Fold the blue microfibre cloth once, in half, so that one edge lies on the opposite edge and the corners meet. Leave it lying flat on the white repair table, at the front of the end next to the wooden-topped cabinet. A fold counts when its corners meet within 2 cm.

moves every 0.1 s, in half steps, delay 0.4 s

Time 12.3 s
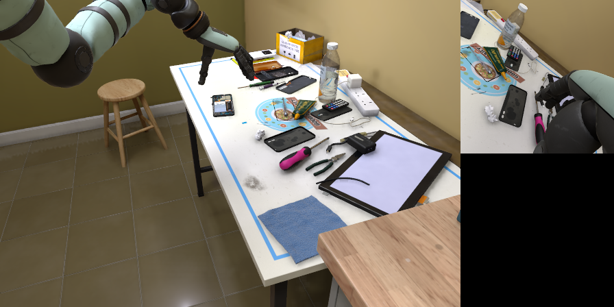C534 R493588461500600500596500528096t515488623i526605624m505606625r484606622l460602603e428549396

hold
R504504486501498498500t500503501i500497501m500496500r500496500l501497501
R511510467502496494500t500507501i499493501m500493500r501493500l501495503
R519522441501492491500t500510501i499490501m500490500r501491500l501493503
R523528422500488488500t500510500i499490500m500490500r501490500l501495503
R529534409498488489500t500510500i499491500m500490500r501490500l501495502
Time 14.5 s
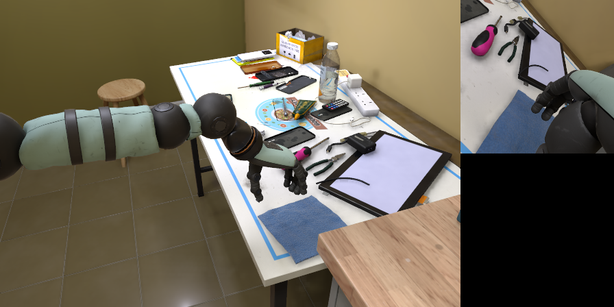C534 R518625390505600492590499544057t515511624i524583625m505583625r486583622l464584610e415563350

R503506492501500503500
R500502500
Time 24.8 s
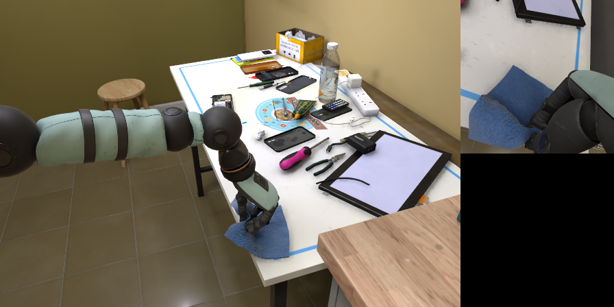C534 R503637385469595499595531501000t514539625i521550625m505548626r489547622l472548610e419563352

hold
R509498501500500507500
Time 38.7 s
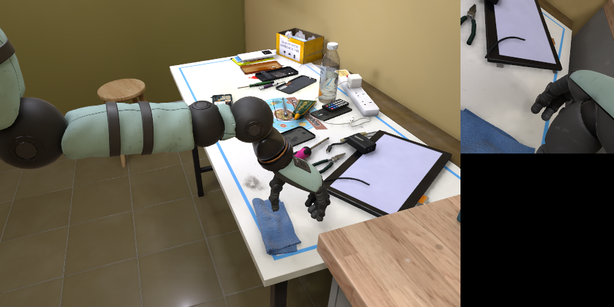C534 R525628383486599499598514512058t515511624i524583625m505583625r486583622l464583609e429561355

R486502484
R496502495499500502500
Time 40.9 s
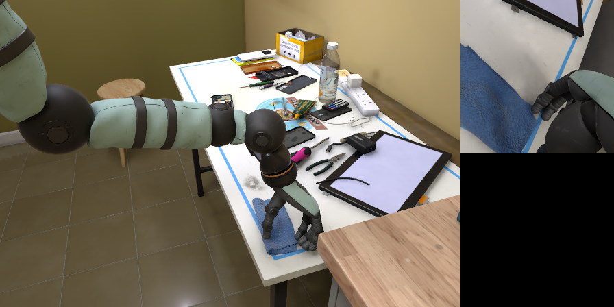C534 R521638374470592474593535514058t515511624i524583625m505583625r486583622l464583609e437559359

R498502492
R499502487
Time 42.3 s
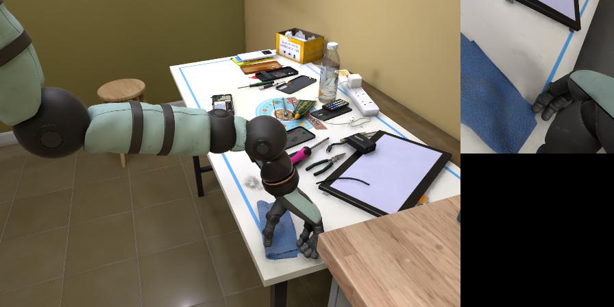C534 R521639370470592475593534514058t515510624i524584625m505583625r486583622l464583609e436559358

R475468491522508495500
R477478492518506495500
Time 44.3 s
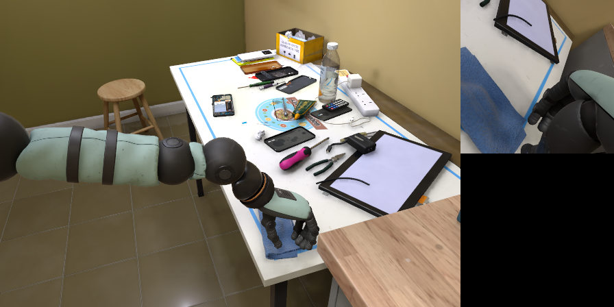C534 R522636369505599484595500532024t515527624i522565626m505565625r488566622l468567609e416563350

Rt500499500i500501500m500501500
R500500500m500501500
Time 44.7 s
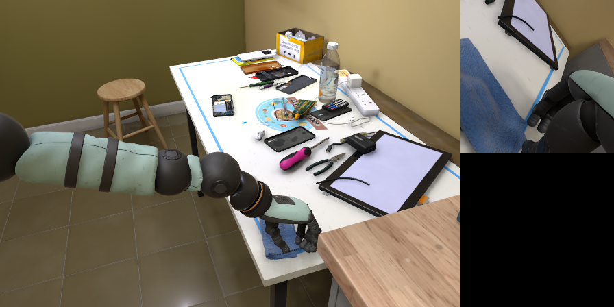C534 R525640369517597481592492539017t515531624i522562625m505563625r488564622l468565609e416563350

R504508500501496498500
R504516500500494496500
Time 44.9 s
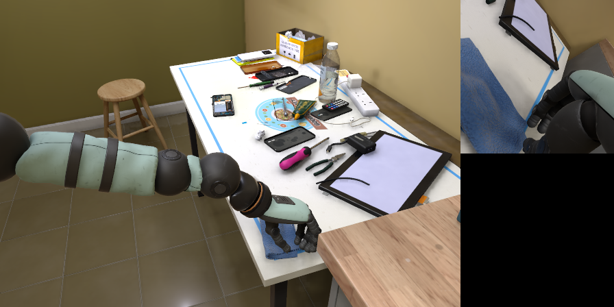C534 R525640369517597481592492539016t515532624i522562625m505563625r488564622l468565609e416563350

R503518499500496496500
R500514500501498498500
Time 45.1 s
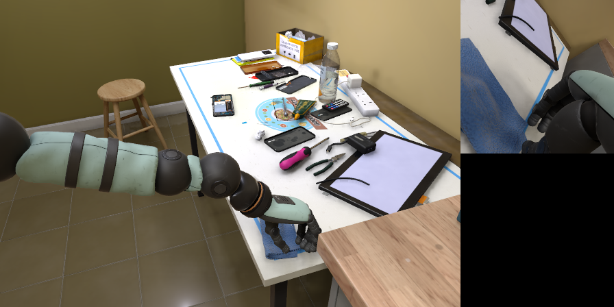C534 R525640369517597481592492538018t515530624i522563625m505564625r488564622l468565609e416563350

R500508500
R500506500
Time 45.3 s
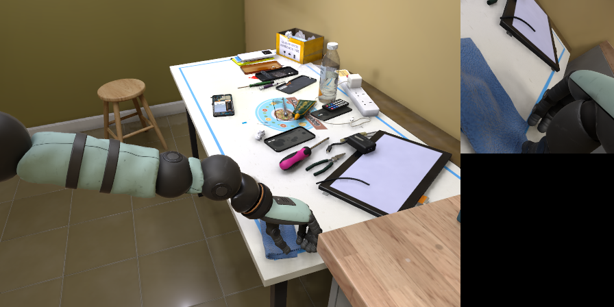C534 R525641370518597482591491540019t515530624i522563625m505564625r488564622l468565609e417563350

R498506499
Rt500501501
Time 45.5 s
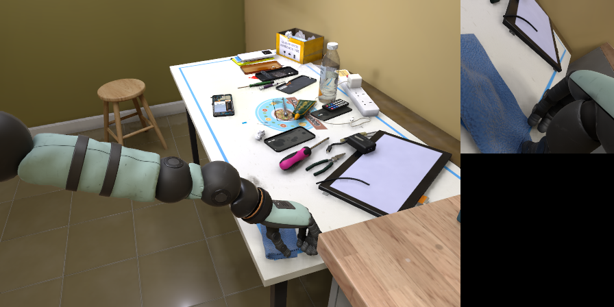C534 R526643370520596482590489541019t515530624i522563625m505564625r488564622l468565609e417563350

hold
hold
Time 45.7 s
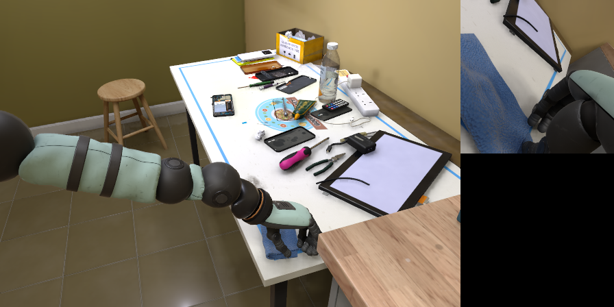C534 R526643370520596482590489541019t515529624i522563625m505564625r488564622l468565609e418563350

R497512498499490502500t501503500i500499500m500499500r500497500l500499500
R498514496499482502500t501506499i500495500m500495500r501494500l501496500
R497516493501488498500t501507499l501496500
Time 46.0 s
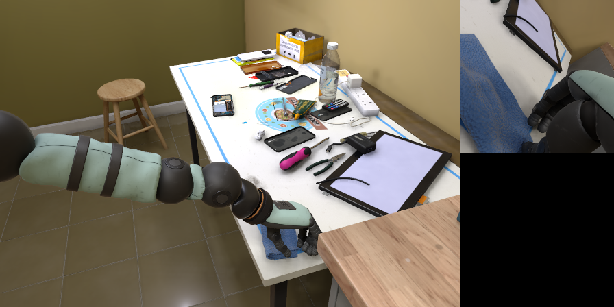C534 R526643370520596482590489541019t515529624i522563625m505564625r488564622l468565609e418563350

R497514498503498495500i500495500m500495500r500496500l501495500
R499514502504504493500i500499499m500500499r500496500l501494500
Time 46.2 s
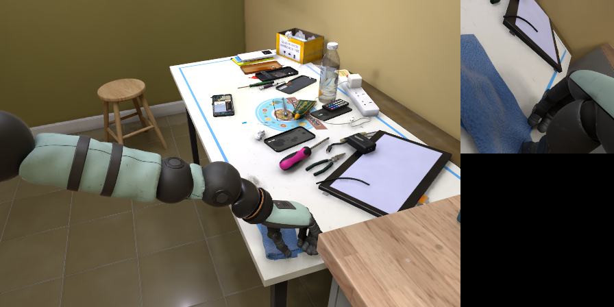C534 R526643370520596482590489541019t514529625i522563625m505564625r488564622l468565609e418563350

R503512502505504492500t502508498i500496498m500499499r500496500l501495500
R505512503503498495500t504514496i500494498m500498499r500496500l501496500
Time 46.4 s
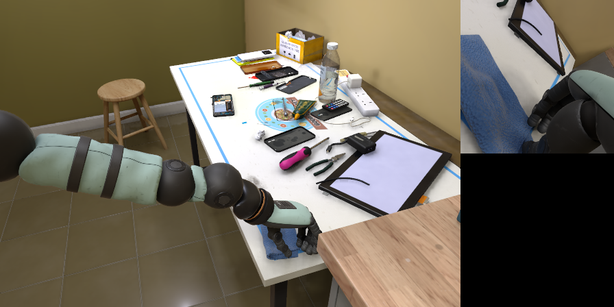C534 R526643370520597483588490547016t514531625i522562625m505562625r488561622l468564609e418563350

R508512505501494498500
R512508507501490498500t503507498
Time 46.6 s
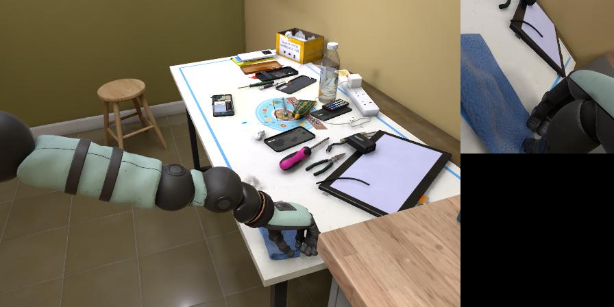C534 R526643370522596484587488548009t513535624i521559625m505559625r488558622l469560609e418563350

R508506505500488500500i500499500m500499500
R508508505500492500500i500498500m500499500
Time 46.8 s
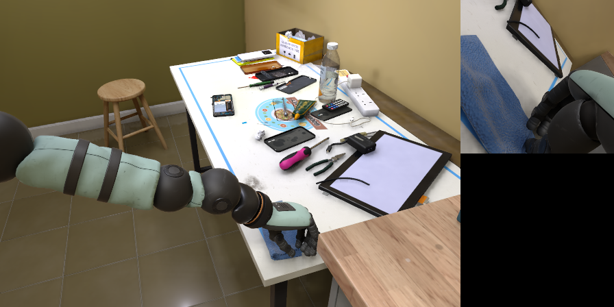C534 R527643370524596485587485546007t513536623i521557624m505559624r488556622l470557609e418563350

R507508504500494500500t502506498m500499500r500499500
Rm500499500l500499500
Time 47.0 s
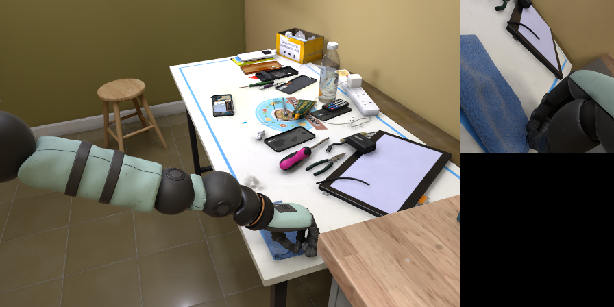C534 R528644371525596486586484548000t514543621i521552623m505557624r489554622l470555609e419563350

Rt502505499
Rt502503499i500499500
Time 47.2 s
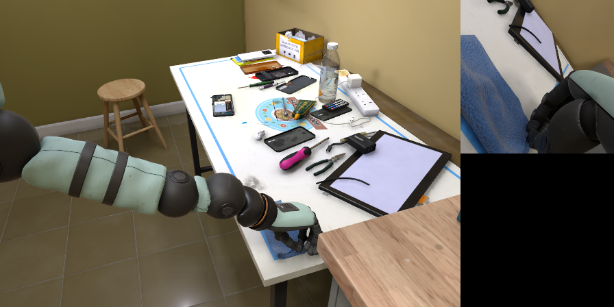C534 R529644371526596488584484552000t514544622i521553623m505556624r489553622l470555609e421563350

Ri500500501r500499500l500499500
R498506499t501501500i500501501
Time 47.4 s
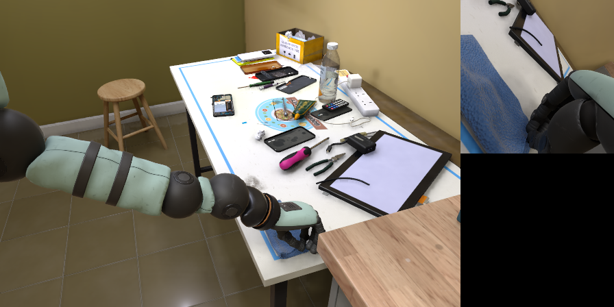C534 R530644372527596488583483554000t514543622i521552623m505556624r489553622l470555609e422562350

R498496499t501495501i501507501m500505501r500505500l499505501
R498484499501500503500t501483503i502517502m500513502r499514501l497516501
R500470500501504506500t500476502i502520501m500518501r498525501l496519500
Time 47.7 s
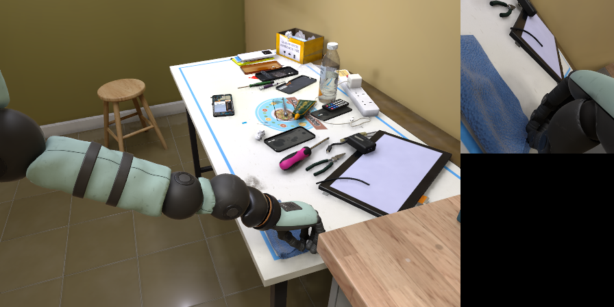C534 R530644372527596488582483554000t514543622i521552624m505555624r489553622l471554609e422562350

R500460500501508510500t500480501i502517500m500513500r498518499
R494454498502512520500m500509500l498508499
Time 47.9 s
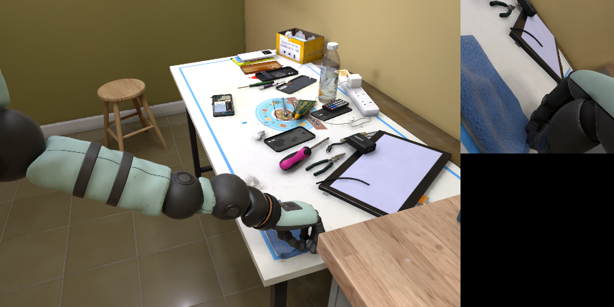C534 R530643372527596488582483554000t514542622i521553624m505555624r489552622l471553609e422562350

R485448493505516527500m500505500r500503499l499506500
R478448491505518529500l499504500
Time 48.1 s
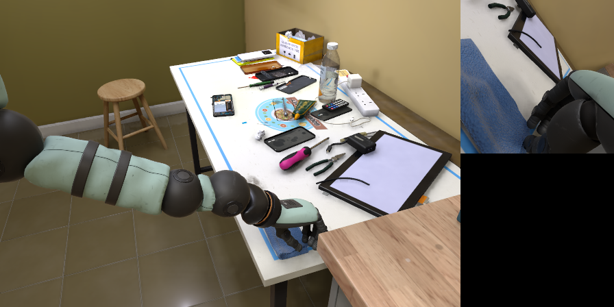C534 R530641372526596489583484554017t515532624i522564625m505564625r488562623l468564610e421563350

R467454489504520531500
R468464487503520528500
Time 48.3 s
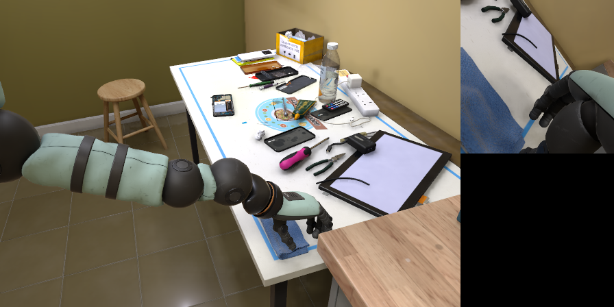C534 R529636372520597488585488551040t515519625i523574625m505573625r487575622l467573610e420563350

R470476488503518528500
R478486491503516525500
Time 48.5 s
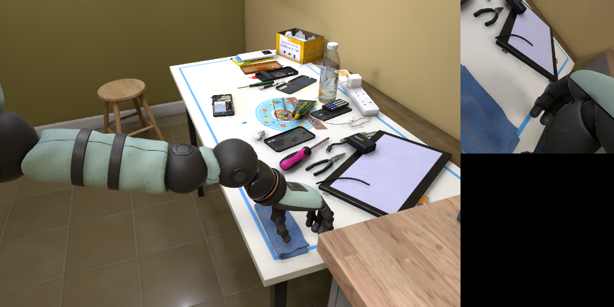C534 R527631371509599489589497545045t515517624i523576625m505576625r487576622l466577610e420563350

R488490493503512518500
R493496496502506511500
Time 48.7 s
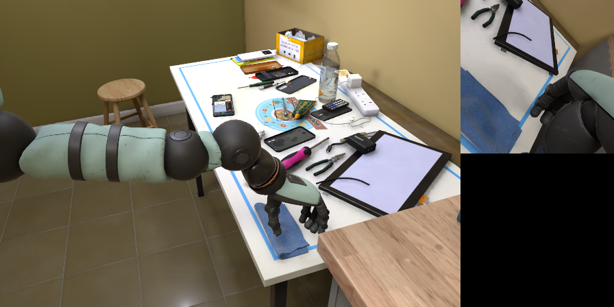C534 R524627370500600490592504540045t515517624i523577625m505577625r487577622l466577610e419563349

hold
hold
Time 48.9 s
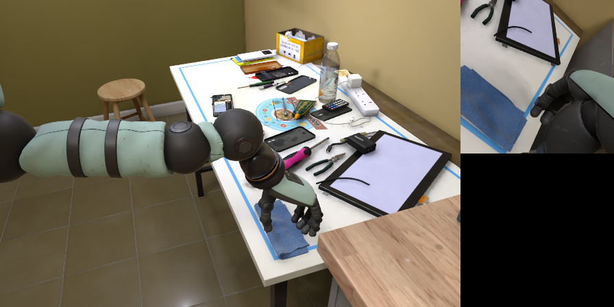C534 R519624368486599493594515532045t515516624i523577625m505577625r487577622l466577610e420563349

hold
hold
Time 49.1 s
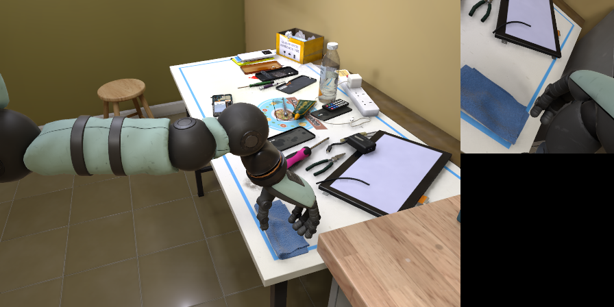C534 R518623368480598494594520528045t515516624i523577625m505577625r487577622l466577610e422563349

hold
hold
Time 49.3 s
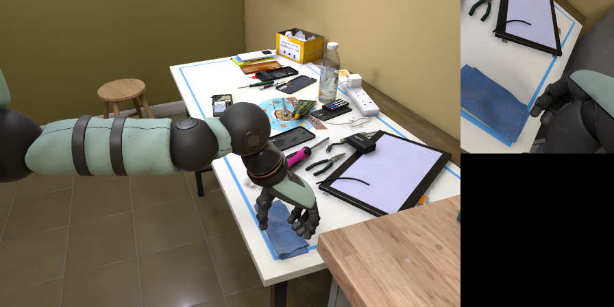C534 R517623368479598495594521528045t515516624i523577625m505577625r487577622l466577610e422562349

hold
hold
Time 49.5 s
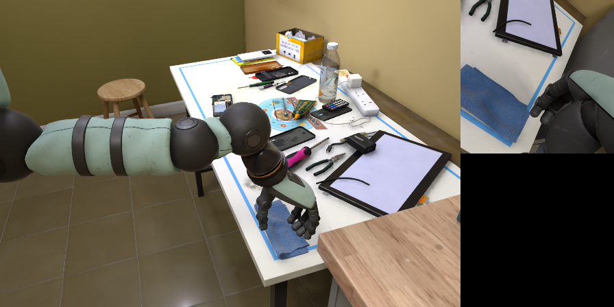C534 R517623368479598495594521528045t515516624i523577625m505577625r487577622l466577610e422562349

hold
hold
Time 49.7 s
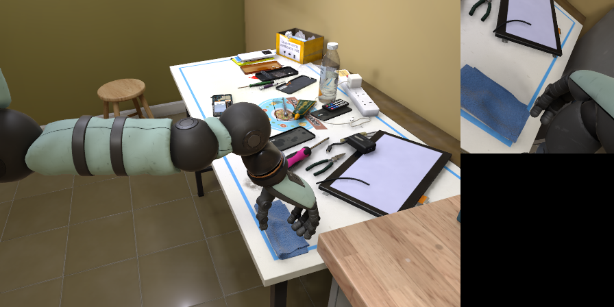C534 R518623368479598495594521528045t515516624i523577625m505577625r487577622l466577610e422562349

hold
hold
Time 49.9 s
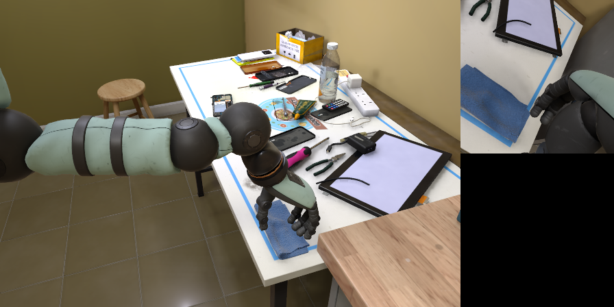C534 R518623368479598495594521528045t515516624i523577625m505577625r487577622l466577610e422562349

done
